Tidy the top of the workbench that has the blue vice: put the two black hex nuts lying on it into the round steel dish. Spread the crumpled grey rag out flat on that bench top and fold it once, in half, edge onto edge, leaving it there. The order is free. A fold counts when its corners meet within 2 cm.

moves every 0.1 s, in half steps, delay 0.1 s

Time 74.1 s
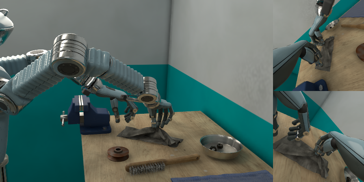C516 R522608518500600500538500592000t516579626i525591627m507592627r489590623l472593606e456530445 L489604521501600500403501476021t516430629i525392627m506392627r489391623l472388606e394556562

R498498501t502517493
hold
hold
hold
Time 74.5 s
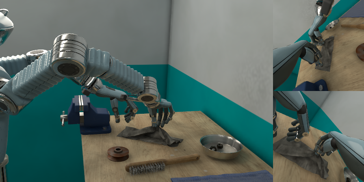C516 R522608518500600500538500592000t516579626i525591627m507592627r489590623l472593606e456530445 L489604521501600500403501476021t516430629i525392627m506392627r489391623l472388606e394556562

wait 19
R503492509500496500500
R511486520500492500500
R519480535500488500500
R525476549500482500500
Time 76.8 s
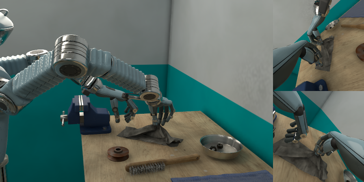C516 R523606521500600500535500594000t516579626i525591627m507592627r489590623l472593606e457531446 L489604521501600500403501476021t516430629i525392627m506392627r489391623l472388606e394556562

R528484560500478500500
R534498560501478498500 L500500500
R539516558501480498500e562646537
R539532559501480498500
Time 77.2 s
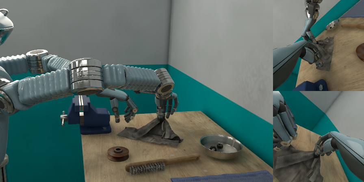C516 R531604534500600500519500598000t516579626i525591627m507592627r489590623l472593606e472558452 L489604521501600500403501476021t516430629i525392627m506392627r489391623l472388606e394556562

R529538563501480498500
R523538555501482498500
R517528541501486498500 L498498499
R511518526499490498500
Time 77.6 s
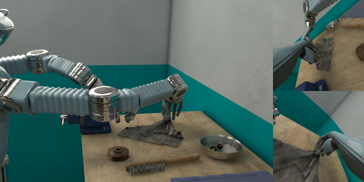C516 R537612546499600500504500600000t516579626i525591627m507592627r489590623l472593606e478572471 L489604521501600500403501476021t516430629i525392627m506392627r489391623l472388606e394556562

R507506512
R501500504 L496498499
L498500501
hold
